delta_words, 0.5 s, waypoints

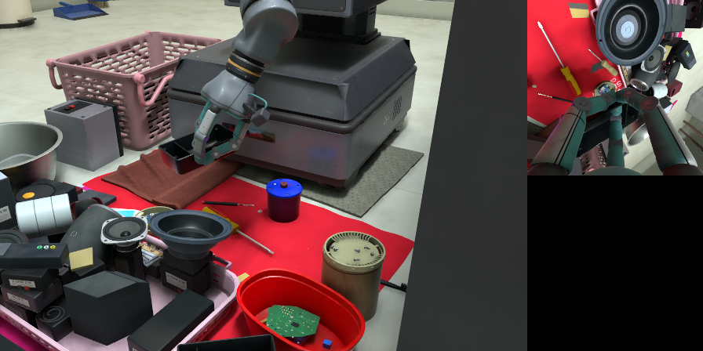R -103 368 768, -44 89 -15, -89 -45 -3, 0, tips 0 -4 146, 6 4 146, -8 6 147. Camera 562, 0 47 88, 100 0 0

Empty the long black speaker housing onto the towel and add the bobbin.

R left 80 down 40 away 130 tipaway 1 cw 17 tipleft 4 open 22t500521487i475485480m526483479
